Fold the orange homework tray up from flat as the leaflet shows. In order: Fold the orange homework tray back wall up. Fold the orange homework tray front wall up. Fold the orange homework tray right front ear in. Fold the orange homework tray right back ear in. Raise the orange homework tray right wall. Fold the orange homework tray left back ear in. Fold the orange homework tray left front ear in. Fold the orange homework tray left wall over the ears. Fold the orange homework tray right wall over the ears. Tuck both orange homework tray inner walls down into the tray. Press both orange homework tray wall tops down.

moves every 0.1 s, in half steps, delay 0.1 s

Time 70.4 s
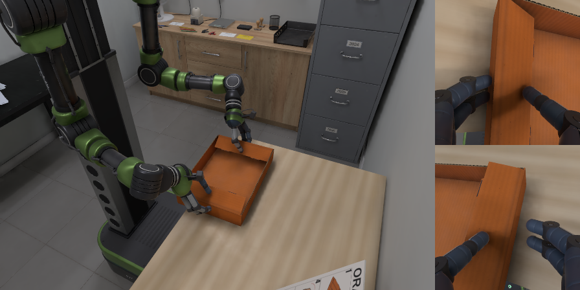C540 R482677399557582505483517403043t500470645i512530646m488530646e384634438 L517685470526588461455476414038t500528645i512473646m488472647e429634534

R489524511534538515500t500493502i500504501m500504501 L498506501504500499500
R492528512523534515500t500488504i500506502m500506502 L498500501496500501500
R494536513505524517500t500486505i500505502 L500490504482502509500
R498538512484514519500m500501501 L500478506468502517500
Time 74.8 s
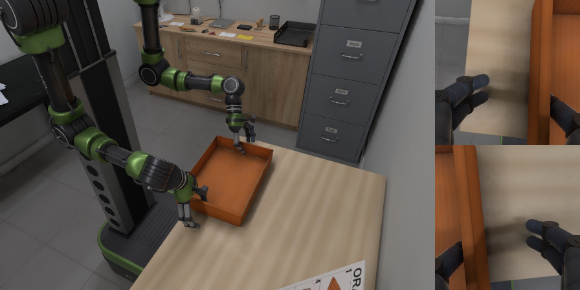C540 R476690392529593476455492411057t500456646i512531646m488531647e380634438 L522691479537592489453509412056t500542646i512469647m488469646e430634534

hold
hold
hold
hold
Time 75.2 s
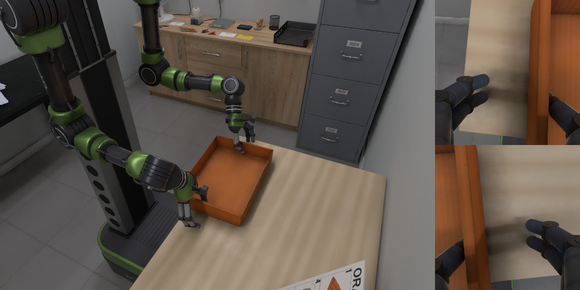C540 R476690393529593477455492411058t500456646i512531646m488531647e380634438 L522691479537592490453509412056t500542646i512469647m488469646e430634535

hold
R490500480
R499500487 L511500506
R520502501496502500500 L511502485503498497500
R548502496 L531502464
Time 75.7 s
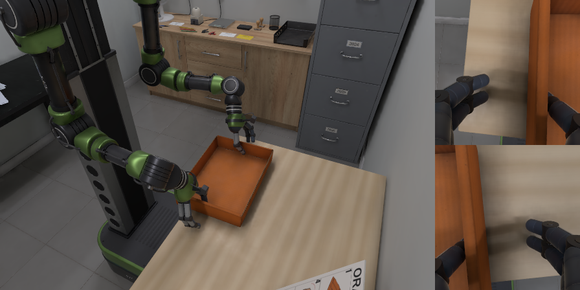C540 R476690393529593476455492411056t500458646i512531646m488531647e380634438 L522691479537592490453509412055t500541646i512469647m488469646e430634535

R577502476495500498500 L565502453500500496500
R599502452495500498500 L598502448500500494500
R612502434494500496500 L619500447t500474491
R601502434t500525491 L613500455500498494500t500476492
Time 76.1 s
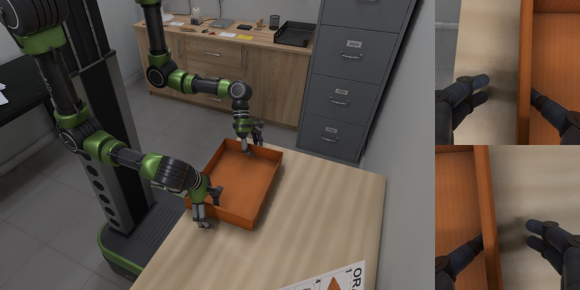C540 R489691391530592475455491411041t500472644i512531646m488531647e388635433 L531691470539592489453509412041t500527644i512469647m488469646e438635531

R575500440t500523492 L592498472t500478493
R550498469495502498500t500519494i500503500m500503500 L554498479t500481495i500497500m500497501
R534496510494502496500t500518494 L513496467500500494500t500483495m500497500
R526494537t500514496i500505500m500505500 L488496458499500492500t500487496i500495500m500495500
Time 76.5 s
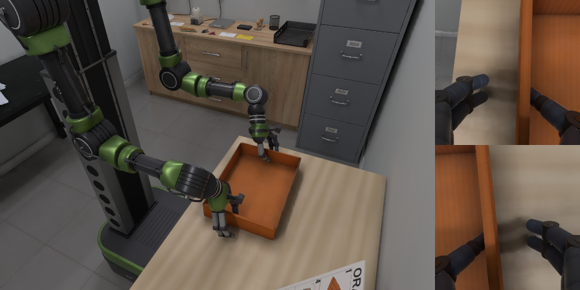C540 R502691384531591474454491411041t500474644i512532646m488532647e401634426 L544691463540591489453510412041t500526644i512468647m488468647e452634524

R521494548496500495500t500509497i500504500 L475496454t500492498i500496500
R515482539495498493500t500499500 L477482464497500493500t500502501
R510460524494498491500t500484504 L485458478496500491500t500516504
R500434506496498489500t500479505 L494432496494502490500t500520504
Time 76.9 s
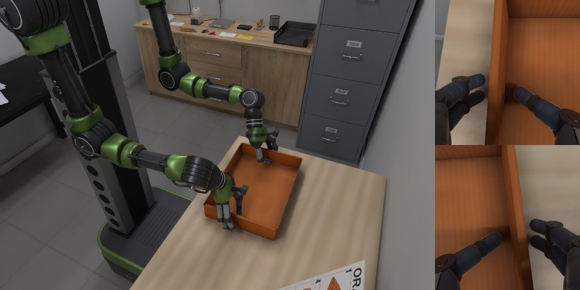C540 R506690390534590472454490412035t500484641i512536646m488536647e401634427 L541690456543589488454511412036t500517642i512464647m488464646e451634524

R493412492497498486500t500482504 L502412510492502490500t500517503
R481414473499500486500t500489501 L513416532488502492500t500510501
R469436450503500486500t500495500 L525434552487500494500
R465468439508500488500 L530468565485500500500
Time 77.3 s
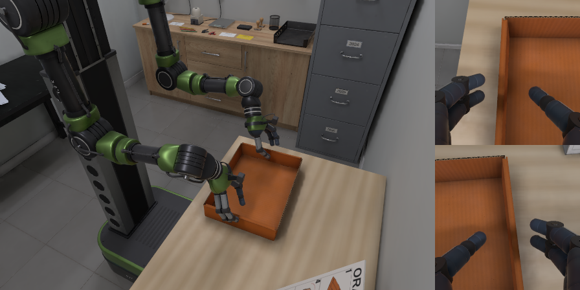C540 R505677388540587471454491412055t500464645i512536646m488536647e398634428 L542677458548586484454509412055t500536645i512464647m488464646e448635525

R469498439513500489500 L531498561484500504500
R479520457512500493500 L521520543485500506500
R489532477 L511532523
R495536493 L501536508496500501500
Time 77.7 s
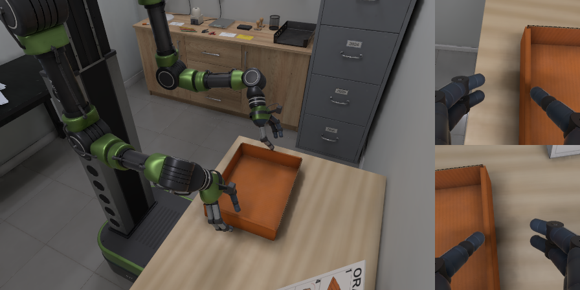C540 R500677380545586476454500411057t500462645i512536646m488536647e397635427 L546677467546585476453501412056t500537645i512464647m488464646e448635527

R496536501 L499536503
R497530503 L496530501
L496526501
Lt500501501
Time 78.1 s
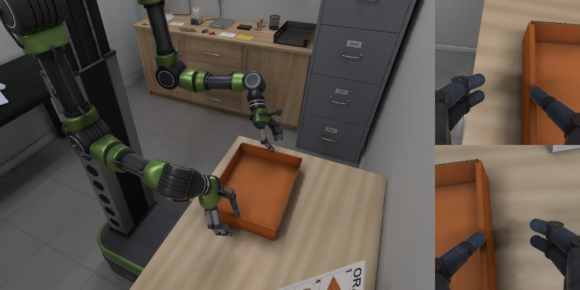C540 R500680379547585477454501411056t500463645i512536646m488536647e397634427 L546680467547585474453499412056t500537645i512464647m488464646e448634527

Rt500499501
hold
Rt500499502
Lt500502502
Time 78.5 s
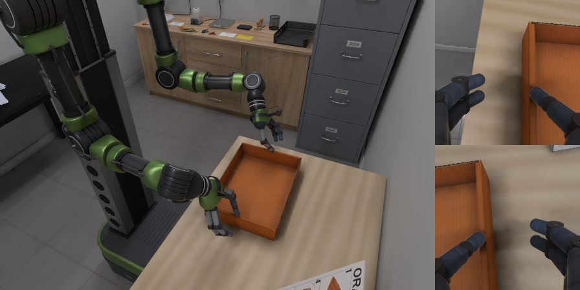C540 R500680379547585478454502411056t500463645i512536646m488536647e397634427 L546680467546584473454498412056t500537645i512464647m488464646e448635527

R498514501t500497502i500501500m500502500 L498516501t500503502i500499500m500499500
R500486500497500503500 L499488498506500500500
R500456500t500495501i500503500m500503500 L499456498t500505501i500497500m500497500
R478432504496498500500 L484434515505502496500
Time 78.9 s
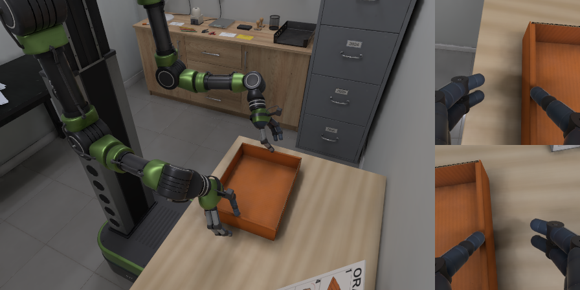C540 R500680379547586478454502411058t500462646i512537646m488537647e397635427 L546680467546585474454498411057t500538646i512463647m488463646e448635527

R449418507495494498500t500497500i500503500m500503500 L463418538502506493500t500504500i500497500m500497500
R413430513496492495500t500499499 L437430564500508494500t500501499
R391442517496490495500t500499499i500503500m500503500 L421442578498510494500t500501499i500497500m500497500
R384452516496488495500 L419454584498512494500
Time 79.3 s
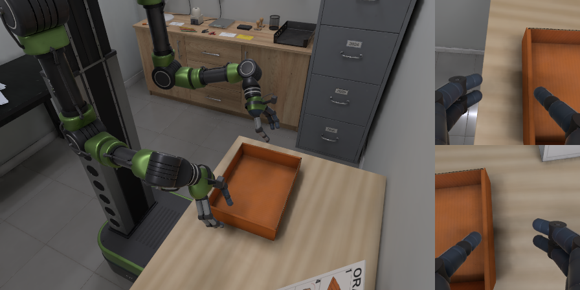C540 R492668380549584477456501410064t500458646i512539646m488540647e392635430 L541668473548584473451500413064t500542646i512461647m488460646e443635529

R386456515497488497500t500498500i500503500m500503500 L420458586499512496500t500502500i500497500m500497500
R387458514499488496500 L422458585499512496500
R392460515499488496500 L426460579499510496500
R421472512 L446472558499508496500
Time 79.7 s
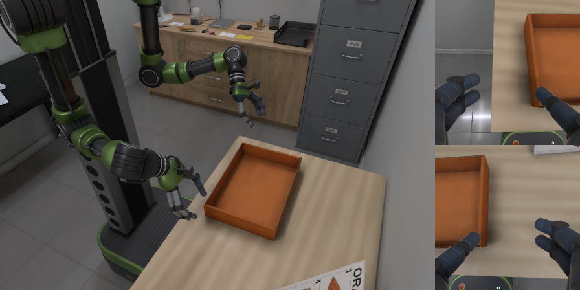C540 R474661383552583479462500407069t500457646i512542646m488543647e383634439 L528661486548582469445500416068t500544646i512458647m488458646e429634532

R454484508 L468484532
L488494513500502500500
hold
hold
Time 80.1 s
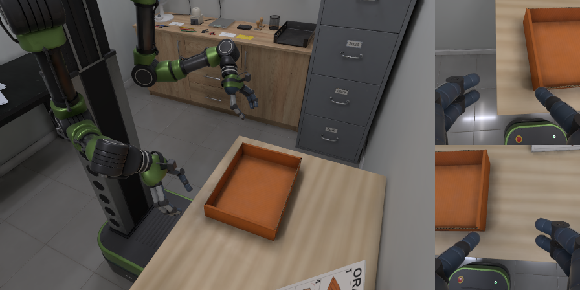C540 R466658384554582480465500406069t500456646i512542646m488543647e380633445 L523658492548581467443500418069t500544646i512458647m488458646e422633531

hold
hold
hold
R496498500 L497500503
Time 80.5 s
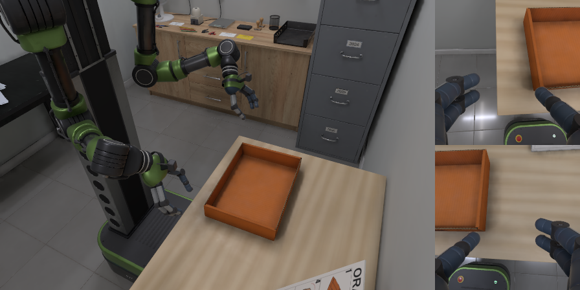C540 R466658384553582480465500406069t500456646i512542646m488543647e380633445 L523659492548582467443500418069t500544646i512458647m488458646e423633531

R496498500 L497500503
hold
hold
hold
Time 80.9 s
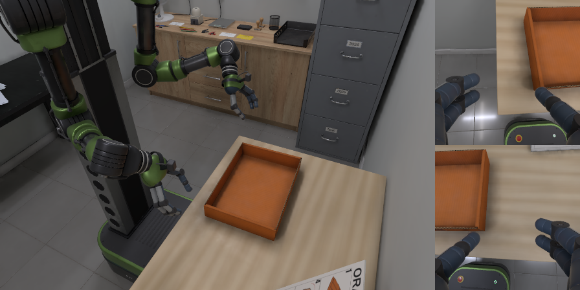C540 R466658384553582480465500406069t500456646i512542646m488543647e380633445 L523659492548582467443500418069t500544646i512458647m488458646e422633531

hold
hold
hold
hold
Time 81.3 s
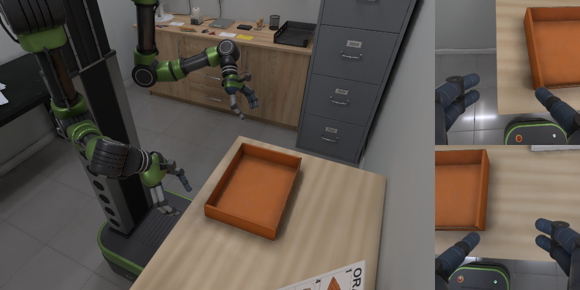C540 R466658384553582480465500406069t500456646i512542646m488543647e380633445 L523659492548582467443500418069t500544646i512458647m488458646e422633531

hold
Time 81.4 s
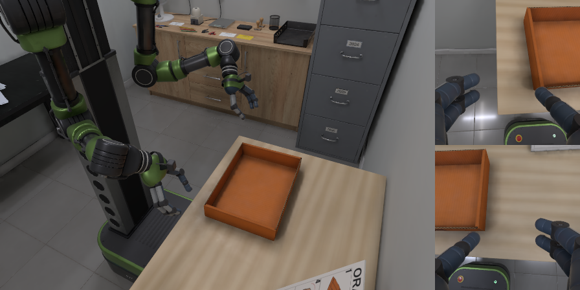C540 R466658384553582480465500406069t500456646i512542646m488543647e380633445 L523659492548582467443500418069t500544646i512458647m488458646e422633531

hold
hold
hold
hold
hold
hold
hold
hold
hold
hold
hold
hold
hold
hold
hold
hold
hold
hold
hold
hold
hold
hold
hold
hold
L498498501
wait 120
done
